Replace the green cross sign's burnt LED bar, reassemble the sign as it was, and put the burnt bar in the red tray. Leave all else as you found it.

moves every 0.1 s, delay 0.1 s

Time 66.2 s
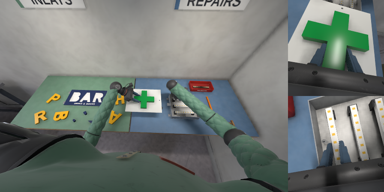C554 R582703389553585498496500400017e624649286 L489684377577564497496500400048e404678263

R501499500
hold
hold
hold
R500501499
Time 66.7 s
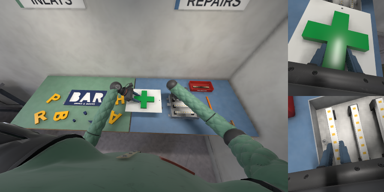C554 R582704390553585498496500400017e623649286 L489684377577564497496500400048e404678263

R500504499
R500504498500501499500
R500504498
R500504499500500500500
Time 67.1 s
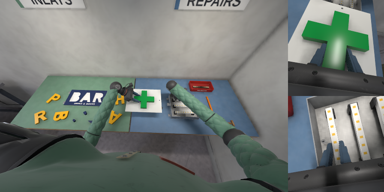C554 R582706390554584497496500400017e623650286 L489684377577564497496500400048e404678263

R500504499
hold
hold
hold
R500501499
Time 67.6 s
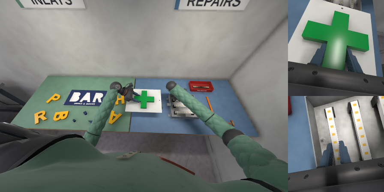C554 R582707390553585498496500400017e622650286 L489684377577564497496500400048e404678263

R500503499
R500505499
R501507499
R501508499
R500509499
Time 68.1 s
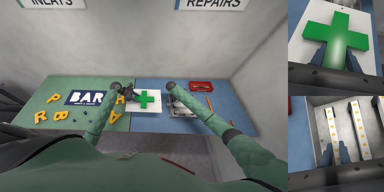C554 R583708390554584497496500400017e622650287 L489684377577564497496500400048e404678264

R500510499
hold
hold
hold
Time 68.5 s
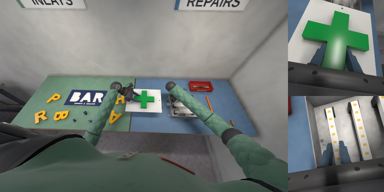C554 R583708391555584497496499400017e622650288 L489684378577564497496500400048e404678265

R500506499
R500502499
R500500499
R500499499
R500498499
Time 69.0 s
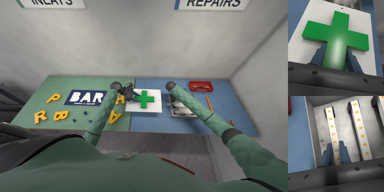C554 R582708390554584497496499400017e622650286 L489684377576564497496500400048e404678263

R500497499
hold
hold
R500497499500500501513
hold
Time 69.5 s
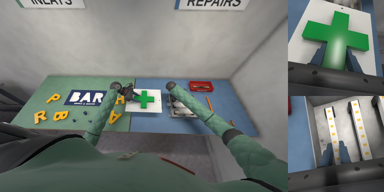C554 R582708389554584497496499400017e622650286 L489684377577564497496500400048e404678263

hold
hold
hold
hold
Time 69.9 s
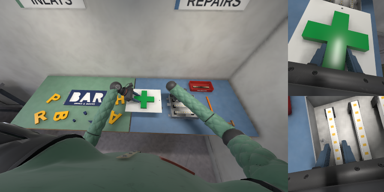C554 R582707390553585497496499400030e622650286 L489684377577564497496500400048e404678263

hold
hold
R500487499501498501500
R501474499501496501500
R509468498500491503500
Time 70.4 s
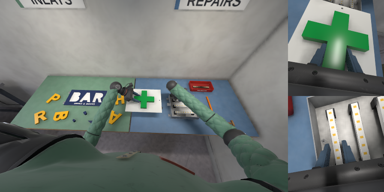C554 R583702390553585499499500400030e625649285 L489684377577564497496500400048e404678263

R519469496500484505503
R533477494502477506500
R543486493503472506500
R549492492504469504500
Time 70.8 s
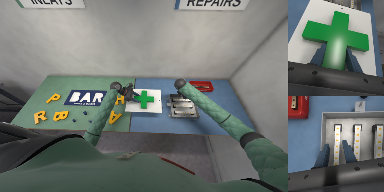C554 R595692388543589517531503405033e645639275 L489684377577564497496500400048e404678263

R552495491505467502500
R552498491506467500500
R555498491508466498500
R553498491510467496500
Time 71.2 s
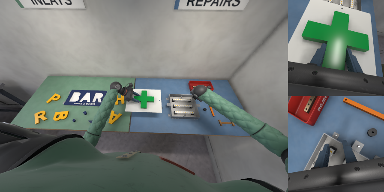C554 R618691385527586543573510433033e667622255 L489684377576564497496500400048e403678263

R554498491511467494500
R551500490512469492500
R551502491514471490500
R542510492514475490500
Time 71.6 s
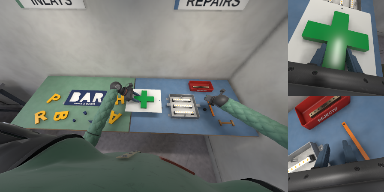C554 R641692381511574567597508476033e680604236 L489684377576564497496500400048e403678264

R532517494511480491500
R518522496507488494500
R504521498504495497500
R498512499
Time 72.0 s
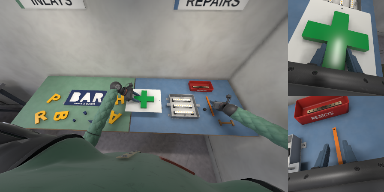C554 R649701380503565576600500496033e680605232 L488684378576564497496500400048e403678264

hold
hold
hold
hold
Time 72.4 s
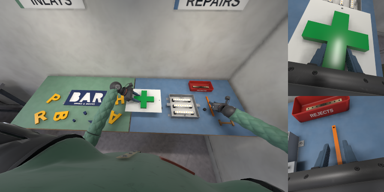C554 R650702380503564577600500496033e680606231 L488684377576564497496500400048e403678264

hold
R498498500
hold
hold
hold
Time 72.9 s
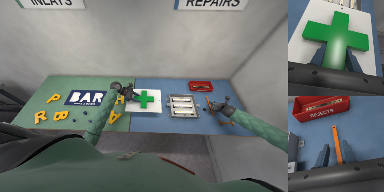C554 R649702380503564576600500496033e680606231 L488684377576564497496500400048e403678264

R498507499
R498516499500499499500
R499519499
R499516499
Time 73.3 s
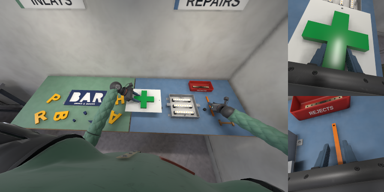C554 R649707380503564576600500497033e678609232 L488684377576564497496500400048e403678264

R498509499
hold
R499498499
R499498499500500500467
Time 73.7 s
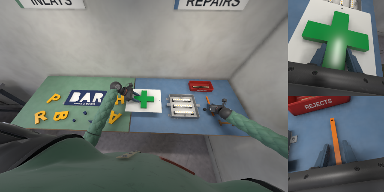C554 R649711380503564576600500497033e677611233 L488684377576564497496500400048e403678264

R499498499
hold
hold
hold
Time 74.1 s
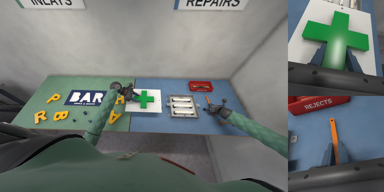C554 R649711380503564576600500497012e677611233 L488684377576564497496500400048e403678264

hold
R499486499
R498474499
R496466498
R489463499
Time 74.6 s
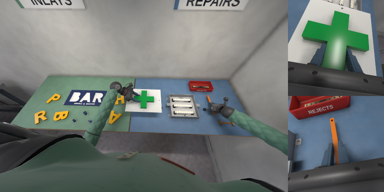C554 R649702380503564576600500497012e680606232 L488684377576564497496500400048e403678264

R476467499
R462477498e497506503
R453484498
R448490498
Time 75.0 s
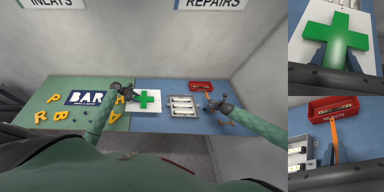C554 R634691380503565576600500497012e680605232 L488684378576564497496500400048e403678264

R445494497
R444496497
R443498497
R445499497
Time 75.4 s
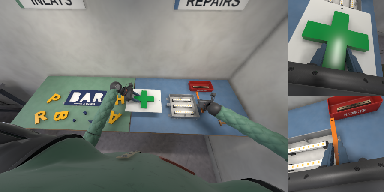C554 R611690379503565576600500497012e675615236 L489684377576564497496500400048e403678264

R446500497
R453503497
R459507497
R467510498
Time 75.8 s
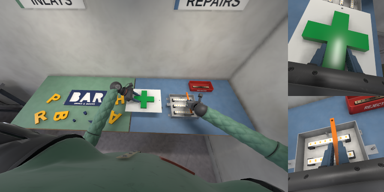C554 R590692377503564576600500497012e667626242 L489684377576564497496500400048e403678264

R482514499
R493516499
R498510499
hold
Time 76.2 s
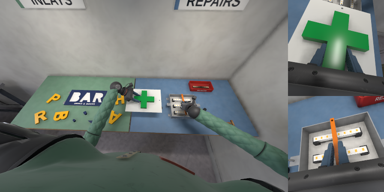C554 R585698377503564576600500497012e663631243 L489684377576564497496500400048e403678264

hold
hold
R499501498
R500504498
R499506499
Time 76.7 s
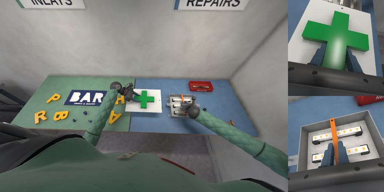C554 R586700377503564576600500497012e663632242 L489684377576564497496500400048e403678264

R499506499
R499506499
R499506499
hold
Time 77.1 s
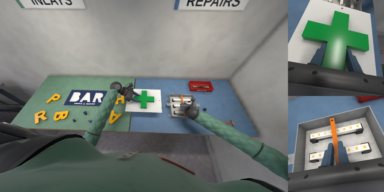C554 R585703377503564576600500497012e662633242 L489684377576564497496500400048e403678264

hold
hold
R499499500500500500518
hold
hold
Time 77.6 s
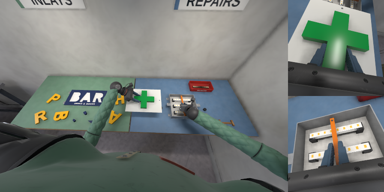C554 R586703377503565576600500497028e662633242 L489684377576564497496500400048e403678264

R499498499
hold
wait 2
R499486499499500500500 L510498499
R502473498497500500500 L523498498
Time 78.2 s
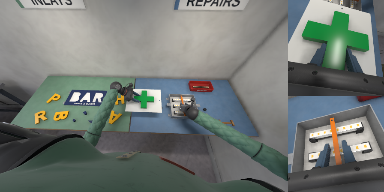C554 R585703377503565576600500497030e663632243 L489684377576564497496500400048e405678264

R515472496490500500500e517476510 L536499498
R528476494484500501516 L545499498
R540483492479500501500 L552498497
R547491490476501501500 L553498497
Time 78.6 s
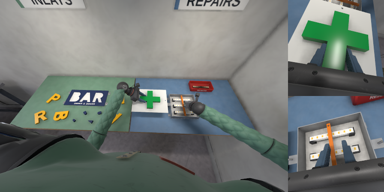C554 R594692375502577564600500497030e672618246 L507684377576565497496500400048e416680267

R551496489475501501500 L554499496
R551497488475500501500 L553498497
R552498487474500501500 L554498496
R548502488475500501500 L553498497
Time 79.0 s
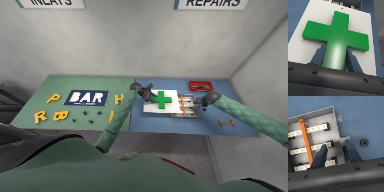C554 R616691371501595532600500496046e678603249 L531685376576565497496500400048e431682271

R541510490478501501500 L553498497
R534518491482501501500 L555498497
R519523494489500500500 L554498497
R504521497495500499500 L551499497
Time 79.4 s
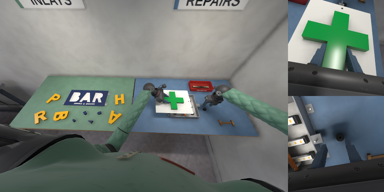C554 R633697367499600503600501495046e677603254 L555685375576565497496500400048e447681274

R498512498 L547501497
R498502499 L537505497
L520509498
L507512499
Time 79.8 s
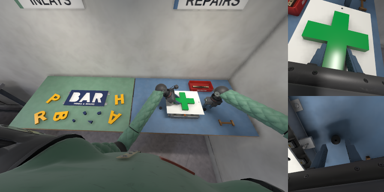C554 R633702366500600500600500495046e676604255 L574688374576565497496500400048e458680276

L499508499
hold
L498498500
hold
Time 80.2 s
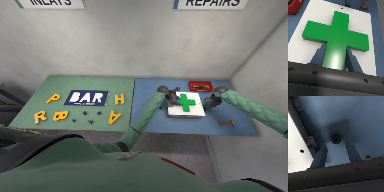C554 R633702366500600500600500495046e676604255 L575691374576564497496500400048e458680275

L499498499
L499502499
L499506500
L498508500
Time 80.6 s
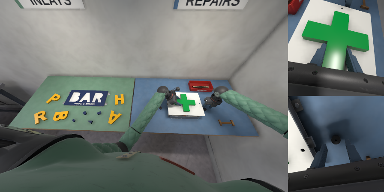C554 R633702366500600500600500495046e676604255 L575693374576564497496500400048e458680275

L498509499
L498510499
L499509499
L499504499
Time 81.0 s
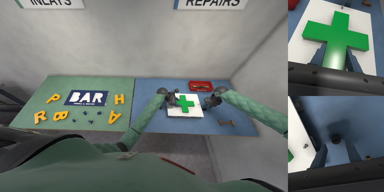C554 R633702366500600500600500495046e676604255 L575698374576564497496500400048e458680274

hold
hold
L499499499500500500518
hold
hold
